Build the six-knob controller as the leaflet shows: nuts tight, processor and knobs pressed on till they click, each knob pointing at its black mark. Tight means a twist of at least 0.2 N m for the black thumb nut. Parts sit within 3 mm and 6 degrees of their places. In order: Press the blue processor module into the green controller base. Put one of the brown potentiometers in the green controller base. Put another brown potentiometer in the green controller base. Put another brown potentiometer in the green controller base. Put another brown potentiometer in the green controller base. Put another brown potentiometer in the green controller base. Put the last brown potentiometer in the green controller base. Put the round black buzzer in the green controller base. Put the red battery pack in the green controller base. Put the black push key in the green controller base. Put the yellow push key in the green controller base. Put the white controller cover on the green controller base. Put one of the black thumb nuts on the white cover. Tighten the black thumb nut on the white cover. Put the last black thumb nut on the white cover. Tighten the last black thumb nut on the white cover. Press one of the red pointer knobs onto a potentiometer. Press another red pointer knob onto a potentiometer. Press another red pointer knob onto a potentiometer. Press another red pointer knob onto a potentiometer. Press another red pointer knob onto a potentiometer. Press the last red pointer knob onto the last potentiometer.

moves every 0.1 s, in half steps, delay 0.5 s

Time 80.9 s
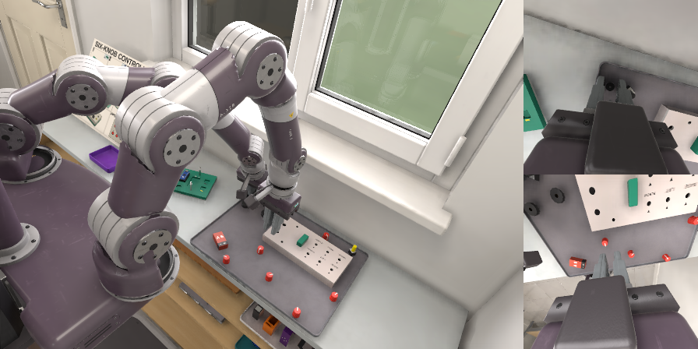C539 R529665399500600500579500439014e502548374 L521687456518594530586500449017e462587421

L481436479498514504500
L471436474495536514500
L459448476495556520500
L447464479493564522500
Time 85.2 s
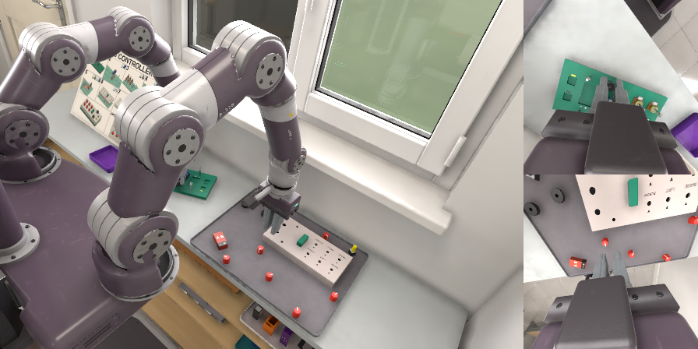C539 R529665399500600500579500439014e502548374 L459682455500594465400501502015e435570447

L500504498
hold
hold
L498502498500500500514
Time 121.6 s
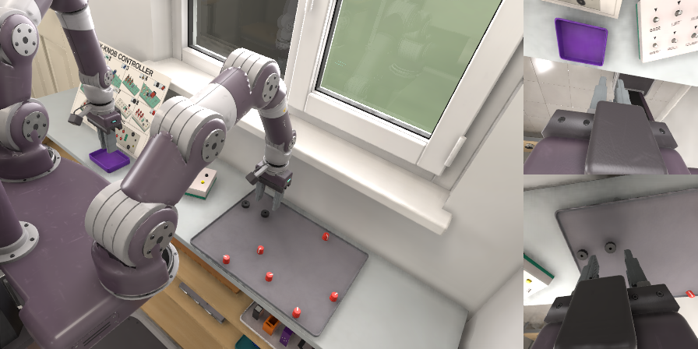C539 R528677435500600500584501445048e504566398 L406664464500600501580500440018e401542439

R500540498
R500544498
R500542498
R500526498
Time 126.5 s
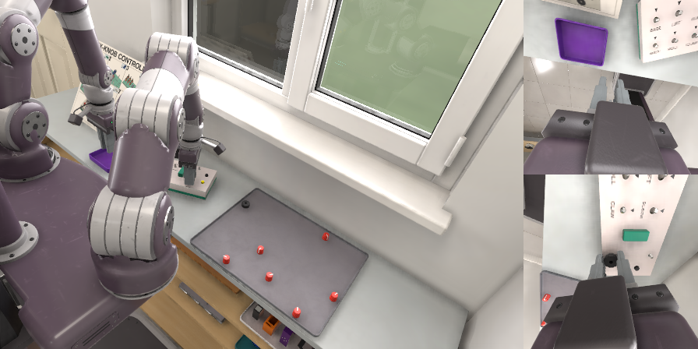C539 R469679453500600500502500600024e468567409 L406664464500600501580500440018e401542439

hold
R500500498500544500500
R500500498500588500500
R500500498502606500500
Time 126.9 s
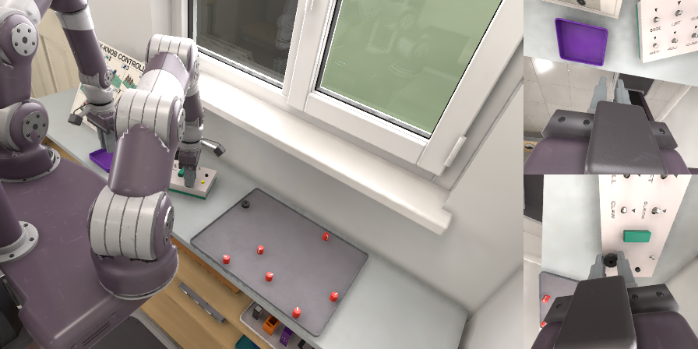C539 R469680452500600500502500600024e468568409 L406664464500600501580500440018e401542439

R500500498502606500500
R500500498502604500500
R500500498502606500500
R500500498502606500500
R500500498502606500500
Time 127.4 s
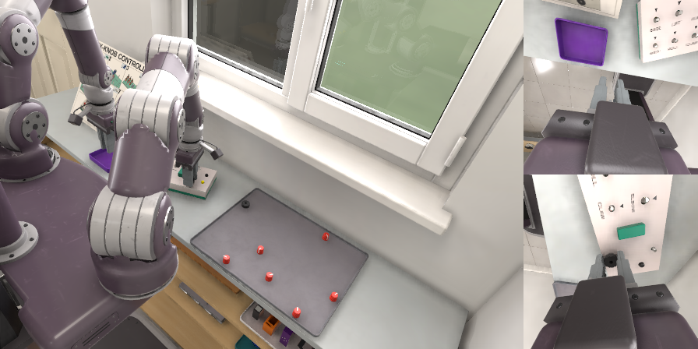C539 R469680453501600500543500591024e468568409 L406664464500600501580500440018e401542439

R500500498502606500500
R500500498502606500500
R500500498502606500500
R500500498502606500500
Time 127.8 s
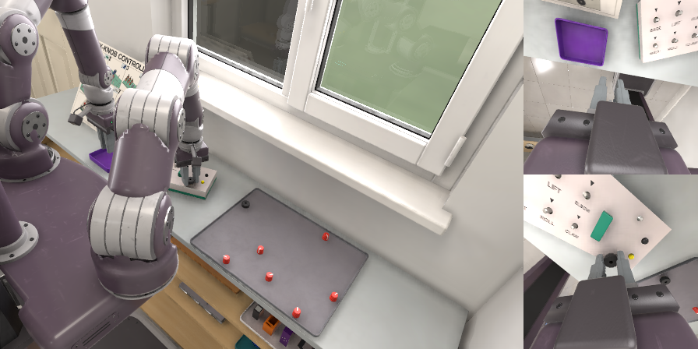C539 R469680453501600500591500542024e468568409 L406664464500600501580500440018e401542439

R500500498502606500500
R500500498502604500500
R500500498502606500500
R500500498502606500500
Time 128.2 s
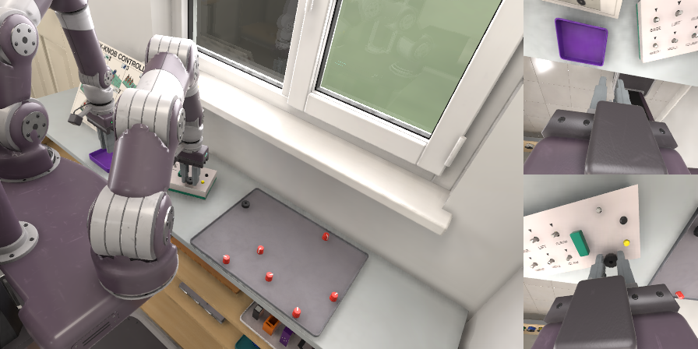C539 R469680453501600500594499465024e468568409 L406664464500600501580500440018e401542439

R500500498502606500500
R500500498502606500500
R500500498502606500500
R500500500504606500500
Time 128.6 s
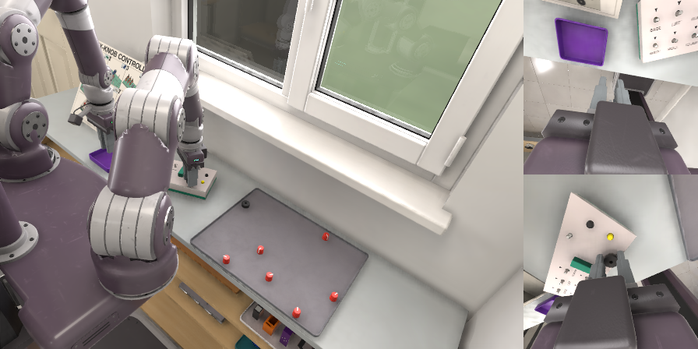C539 R469680452501600499532499405024e468568409 L406664464500600501580500440018e401542439

R500500500504606500500
R500500500502598500500
R500500500502560500500
R500500500502522498500
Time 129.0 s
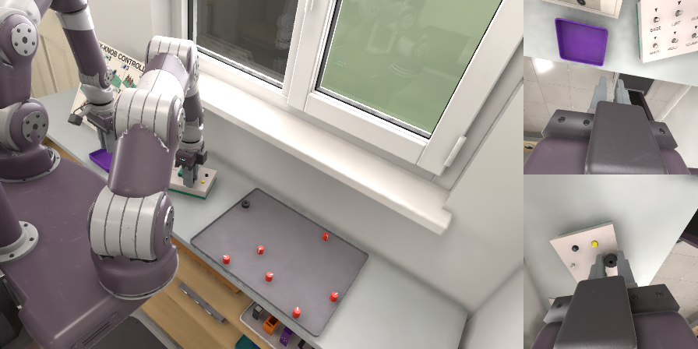C539 R469680452501600499454499411024e468568409 L406664464500600501580500440018e401542439

hold
hold
R500500500502498500515
R500500500502498500508
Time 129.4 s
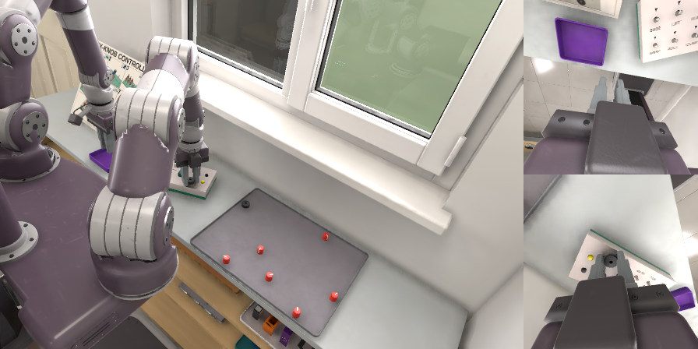C539 R469680452500600499409500459024e468568409 L406664464500600501580500440018e401542439

hold
hold
R500498496500492500500
R500498496500454500500
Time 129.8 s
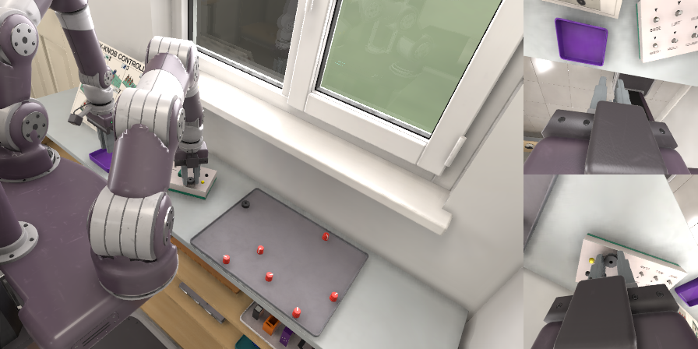C539 R469680452501600499405500469024e468568409 L406664464500600501580500440018e401542439

R500498498500414500500
R500498498500396500500
R500498498500390500500
R500498498500392500500
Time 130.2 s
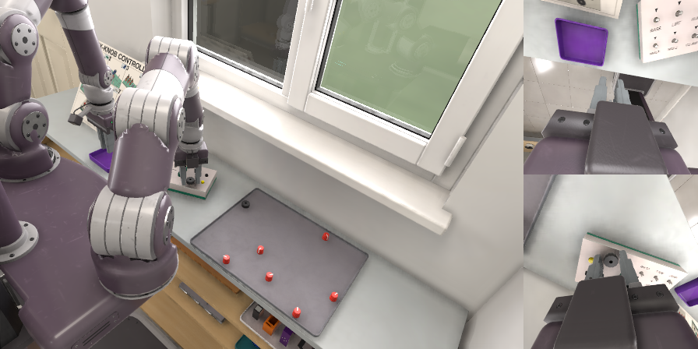C539 R469680453501600500405500468032e468568409 L406664464500600501580500440018e401542439

R502498498500392500500
R502498498500392500500
R500496498500392500500
R500496498498390500500
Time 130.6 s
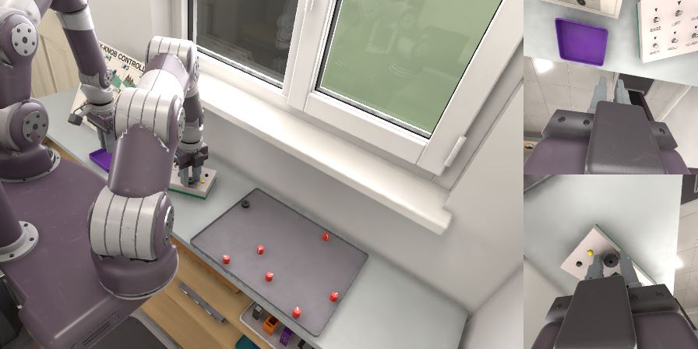C539 R469680453500600500443500418032e468568409 L406664464500600501580500440018e401542439

R500498498498390500500
R500500498500390500500
R500498498500392500500
R500496496500392500500
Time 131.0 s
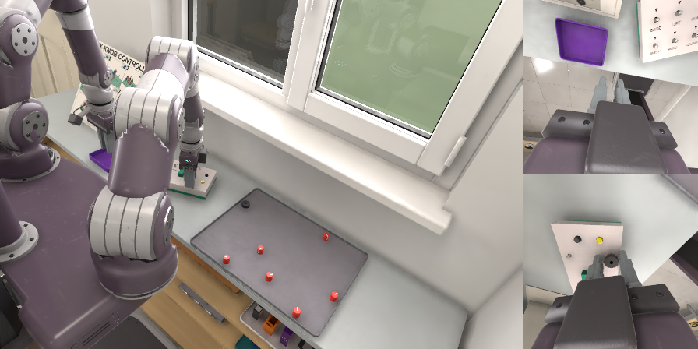C539 R469680453500600500520500402032e468568409 L406664464500600501580500440018e401542439

R500498498500392500500
R500498498500392500500
R500498498500390500500
R500498496500390500500
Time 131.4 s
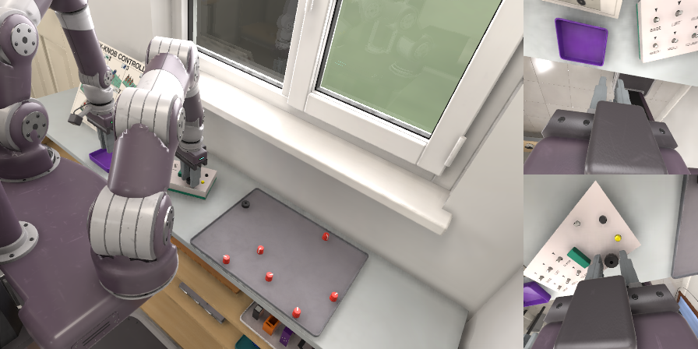C539 R469680453500600500586500449032e468568409 L406664464500600501580500440018e401542439

R500498496500390500500
R500498498500392500500
R500498498500392500500
R500498498500392500500
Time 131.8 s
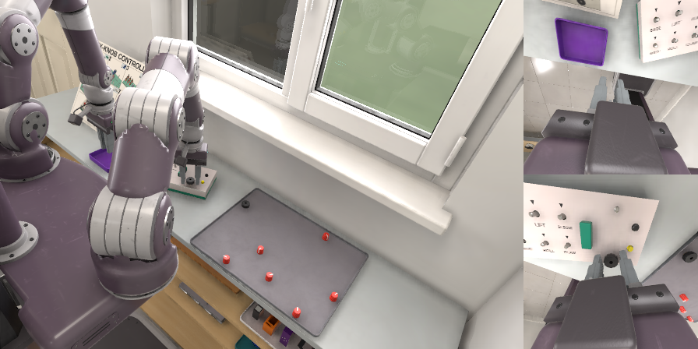C539 R469680453500600500596500527032e468568409 L406664464500600501580500440018e401542439

R500498498500398500500
R500498498502436500500
hold
R502498498500498500500
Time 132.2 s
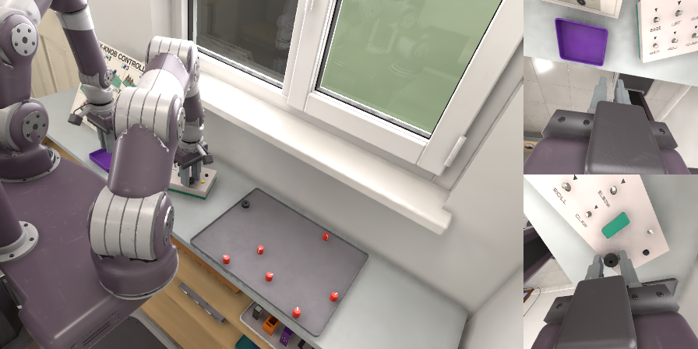C539 R469680453500600499554501584032e468568409 L406664464500600501580500440018e401542439

hold
R500498498
R500498496500500500468
hold
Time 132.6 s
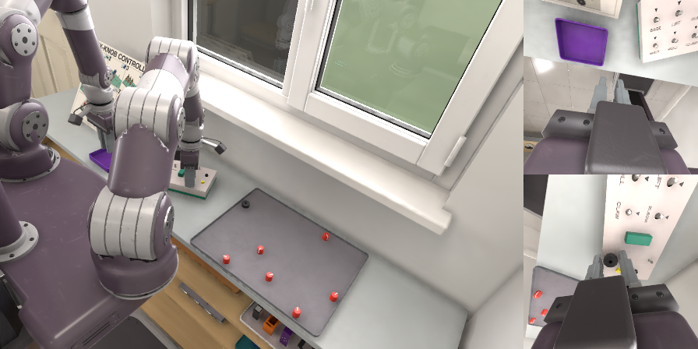C539 R469680453500600500488500599032e468568409 L406664464500600501580500440018e401542439

R500498498
hold
R500498498502508500500
R500498498502546500500
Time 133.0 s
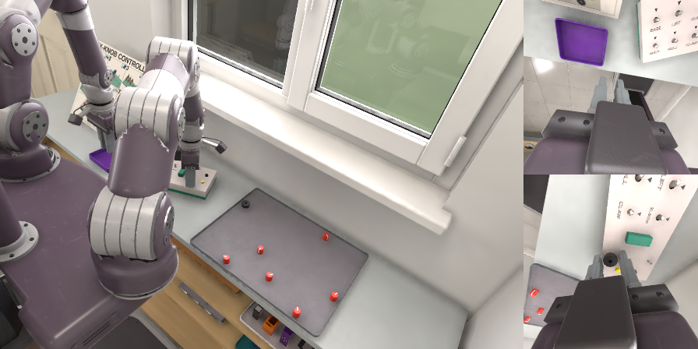C539 R469680453500600499488501599032e468568409 L406664464500600501580500440018e401542439

R500498498500586500500e500496508 Le500500498
R500498498500606500500
R500498498500610500500
R500498500500608500500
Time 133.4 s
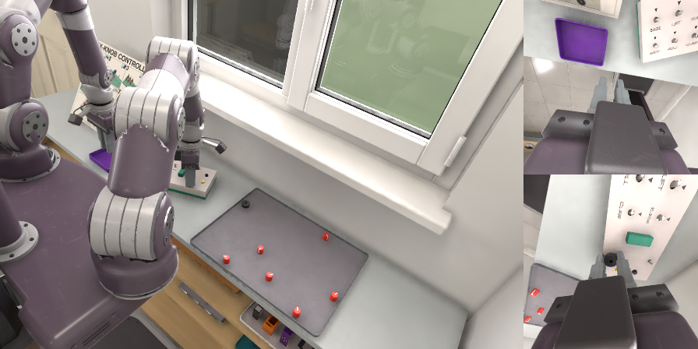C539 R469680452500600499488501599023e468568409 L406664464500600501580500440018e401542439

R500498500500608500500
R500498500500608500500
R500498500500610500500
R500498500500608500500
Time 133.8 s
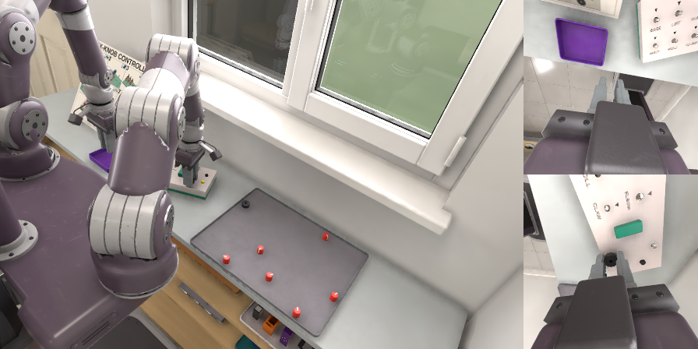C539 R469680452500600500550500587023e468567409 L406664464500600501580500440018e401542439

R500498500502608500500
R500498500502610500500
R500498500502610500500
R500498500502610500500
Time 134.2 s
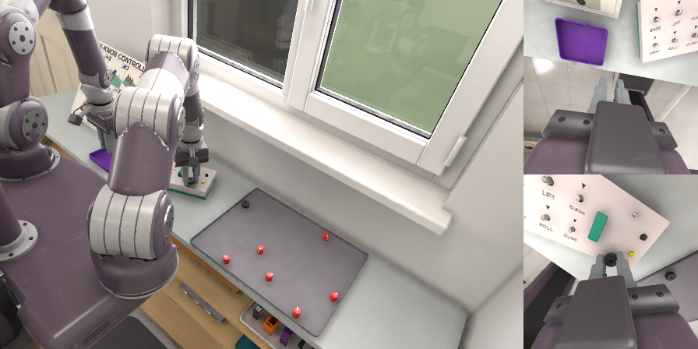C539 R469680452500600499597500523023e468568409 L406664464500600501580500440018e401542439

R500498500502608500500
R500498500502610500500
R500498500502610500500
R502498498502610500500
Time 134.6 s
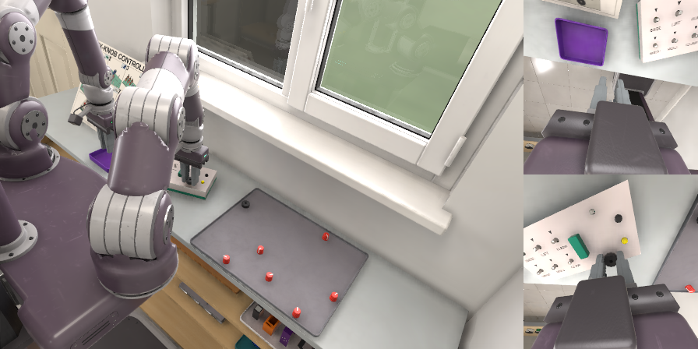C539 R469680452500600499583499444023e468568409 L406664464500600501580500440018e401542439

R502498498500608500500
R500498498500608500500
R500498498502610500500
R500498498500608500500
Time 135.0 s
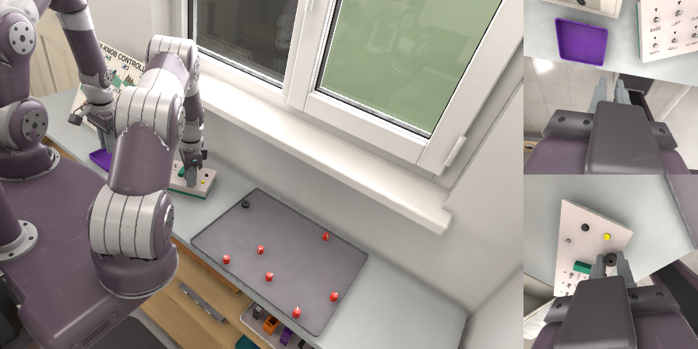C539 R469680452500600499526499403023e468568409 L406664464500600501580500440018e401542439

R500498498500600500500
R500498498500564498500
hold
R500498498500504500500
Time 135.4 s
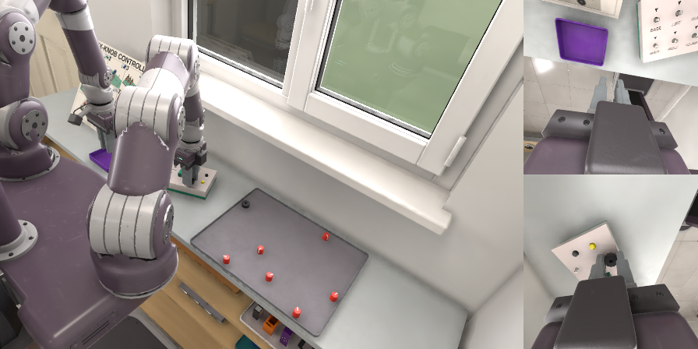C539 R469680453500600499438499421023e468568409 L406664464500600501580500440018e401542439

hold
hold
R500498498502500500515
R500498498502500500510
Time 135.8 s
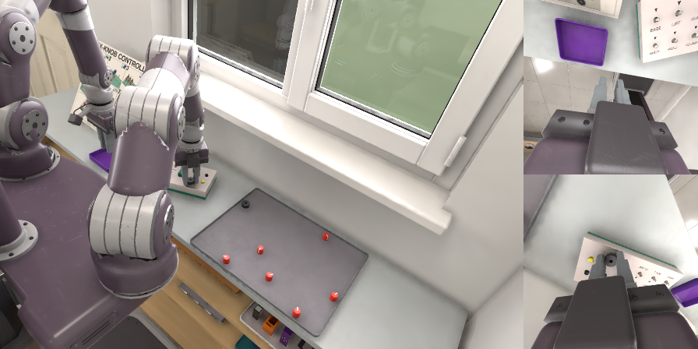C539 R469680453500600499405500468023e468568409 L406664464500600501580500440018e401542439

hold
hold
hold
hold
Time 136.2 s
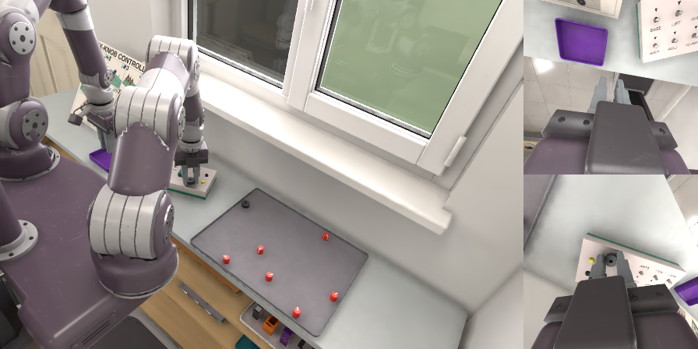C539 R469680453500600499405500469023e468568409 L406664464500600501580500440018e401542439

hold
hold
R500498498500492500500
R500498498500454500500
R500500498500414500500
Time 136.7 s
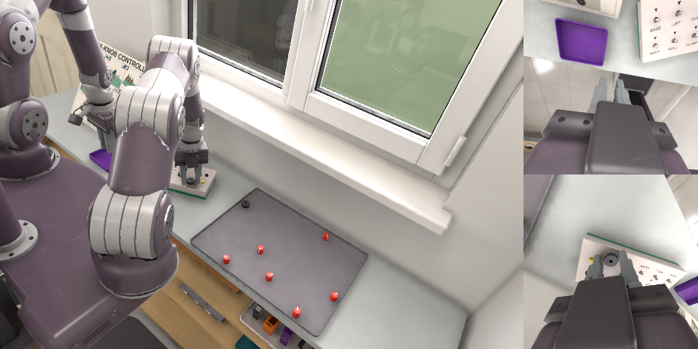C539 R469680453500600500405500469033e468568409 L406664464500600501580500440018e401542439

R500500498500396500500
R500498498500390500500
R502498498500390500500
R502498496500390500500
R500498496500392500500
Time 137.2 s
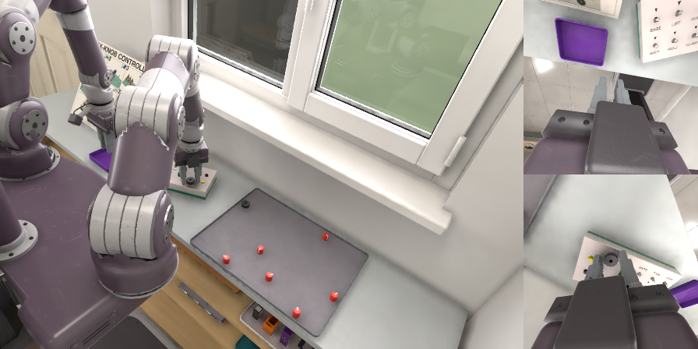C539 R469680453500600500411500455033e468568409 L406664464500600501580500440018e401542439

R500498498500392500500
R500498498500392500500
R500498498500392500500
R500498498500392500500
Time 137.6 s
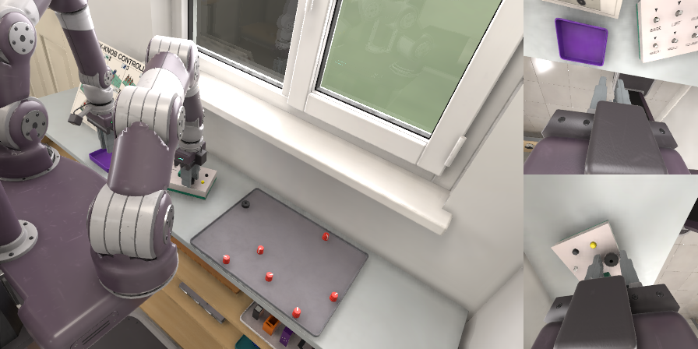C539 R469680453500600499480499402033e468568409 L406664464500600501580500440018e401542439

R500498498500392500500
R500498496500392500500
R500498496500392500500
R500500496500390500500
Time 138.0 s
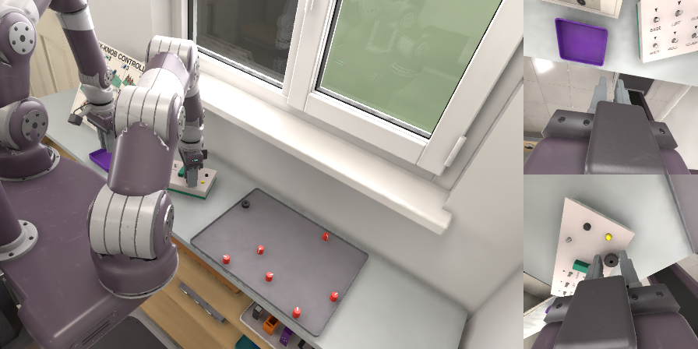C539 R469680453500600500558500418033e468568409 L406664464500600501580500440018e401542439

R500500498500390500500
R500498498500392500500
R500498498500392500500
R500498498500392500500
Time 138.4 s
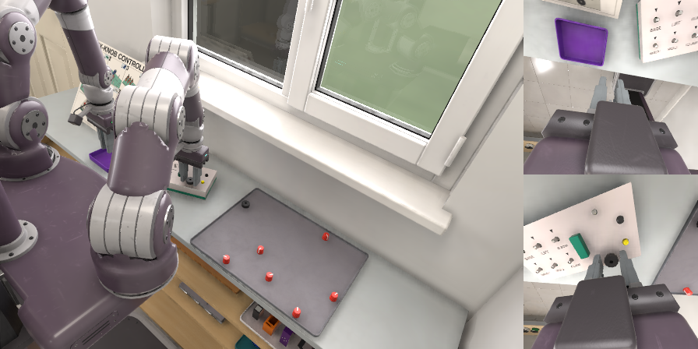C539 R469680453500600500597500476033e468568409 L406664464500600501580500440018e401542439

R500498498500392498500
R500498498502390500500
R500498498502398500500
R502498498500438500500
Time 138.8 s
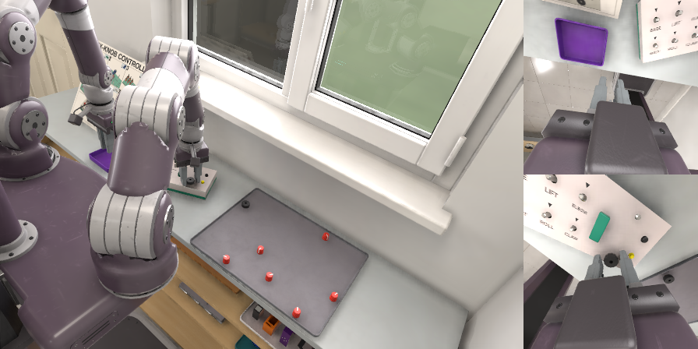C539 R469680453500600499578501563033e468568409 L406664464500600501580500440018e401542439

R500498498500478500500
hold
hold
R500498498500500500467
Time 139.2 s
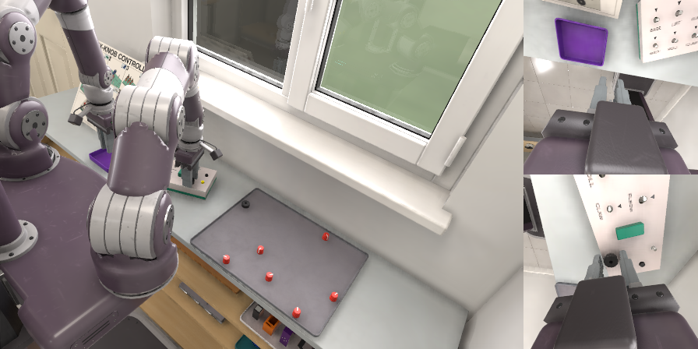C539 R469680453500600500508501600033e468568409 L406664464500600501580500440018e401542439

hold
hold
hold
R502498498500508500500
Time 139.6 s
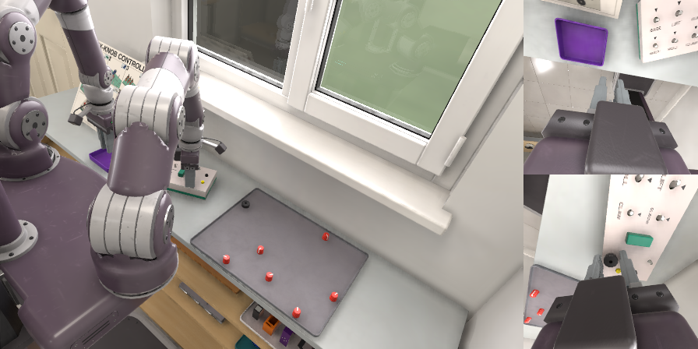C539 R469680453500600499489501599033e468568409 L406664464500600501580500440018e401542439

R502498498502546500500
R502498498502586500500
R502498498500606500500
R500498498500608500500
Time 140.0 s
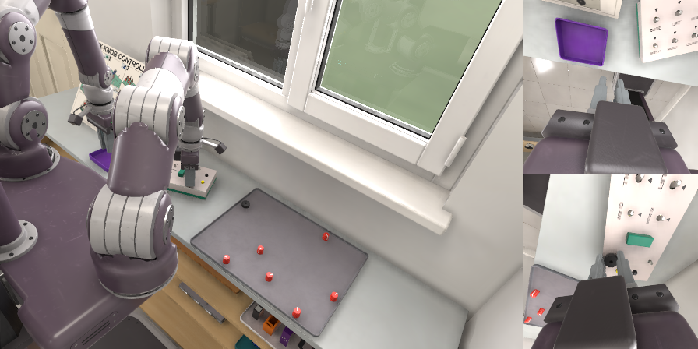C539 R469680452500600499489501599024e468568409 L406664464500600501580500440018e401542439

R500498498500608500500
R500498498500608500500
R500498498500610500500
R500498498500610500500
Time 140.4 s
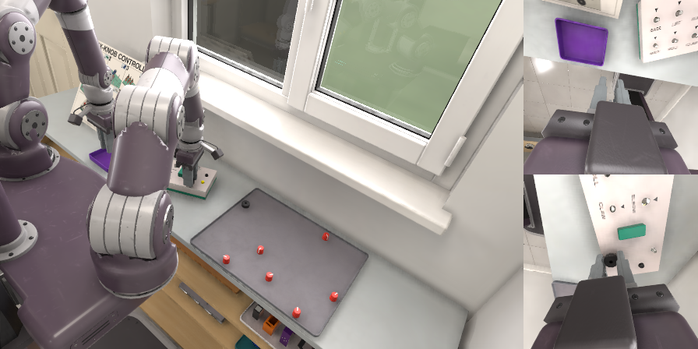C539 R469680453500600499541501591023e468568409 L406664464500600501580500440018e401542439

R500498498500610500500
R500498498500608500500
R500498498500608500500
R500498498500608500500
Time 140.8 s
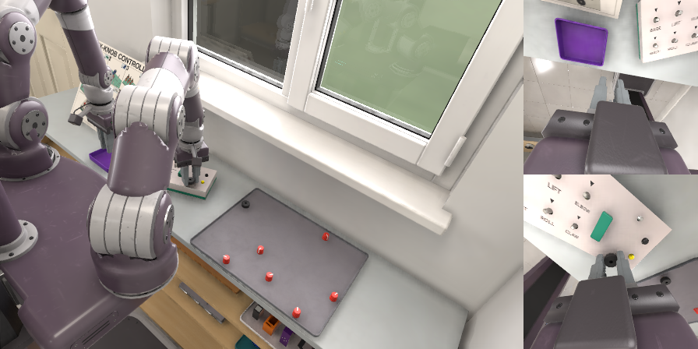C539 R469680453500600500595500532023e468568409 L406664464500600501580500440018e401542439

R500498498500610500500
R500498498500610500500
R500498498500610500500
R500498498500610500500
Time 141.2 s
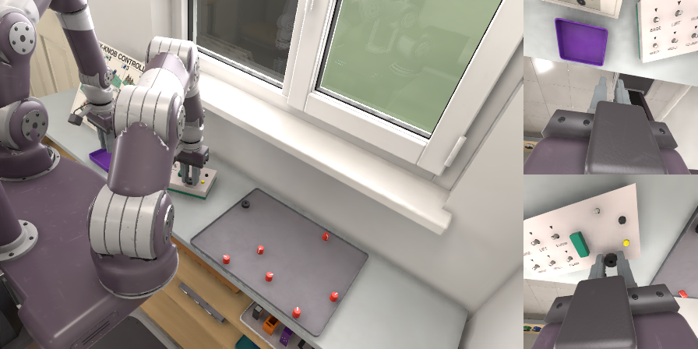C539 R469680453500600500588500453023e468568409 L406664464500600501580500440018e401542439

R500498498500608500500
R500498498500608500500
R500498498500610500500
R500498498500610500500
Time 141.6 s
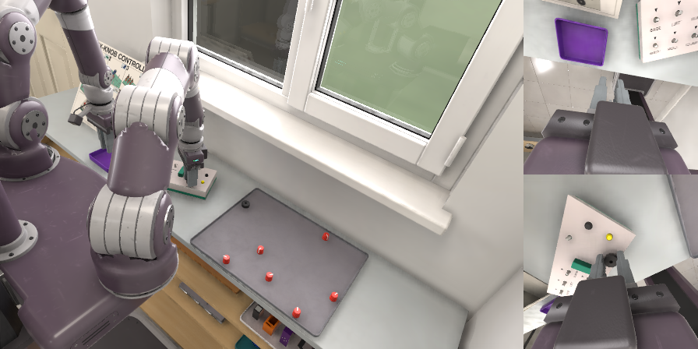C539 R469680453500600499526499403023e468568409 L406664464500600501580500440018e401542439

R500498498502608500500
R500498498502602500500
R500498498500564500500
hold
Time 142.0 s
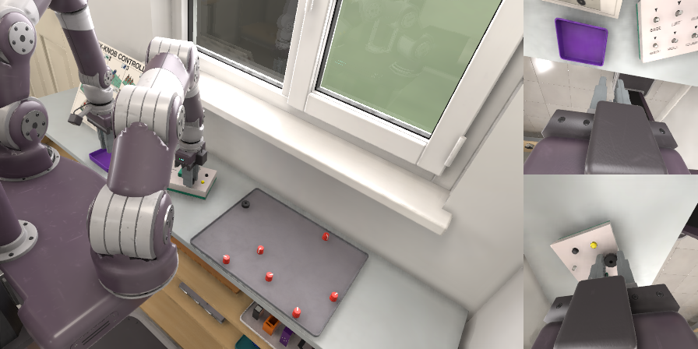C539 R469680452500600499447499415023e468569409 L406664464500600501580500440018e401542439

hold
R500498500502500500500
hold
hold
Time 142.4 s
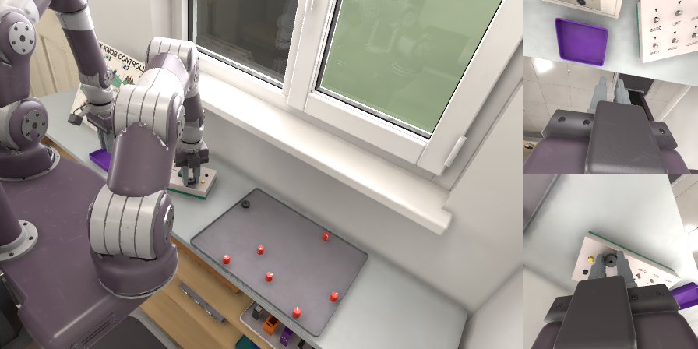C539 R469680452500600499405500467023e468569409 L406664464500600501580500440018e401542439

R500498500500500500515
R500498500500500500509
hold
R500500496
R500498496500492500500
R500498496500454500500
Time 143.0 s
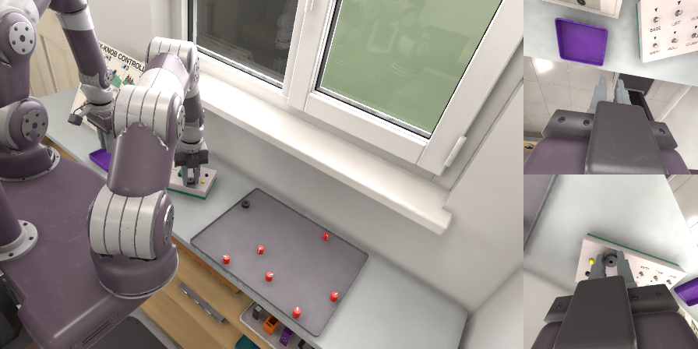C539 R469680453500600499405500469032e468569409 L406664464500600501580500440018e401542439

R500498498502414500500
R500498498502396500500
R500498498500392500500
R500498498500390500500
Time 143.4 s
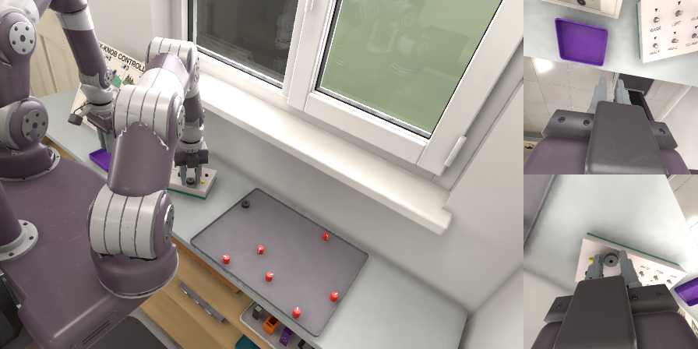C539 R469680453500600499406500467032e468569409 L406664464500600501580500440018e401542439

R500498498500392500500
R500498496500392500500
R500498496500390500500
R500498498500392500500
